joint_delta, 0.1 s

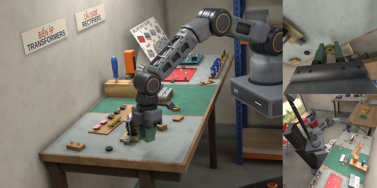R joints -18 60 62 -1 51 -11, 650 185 59, 13 3 -99, -48 88 -3, 26. Torso joints 501. Base. Camera 948 1360 644, -23 -91 -33, -95 28 -10

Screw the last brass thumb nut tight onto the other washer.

R502443573499425343492 B500500500
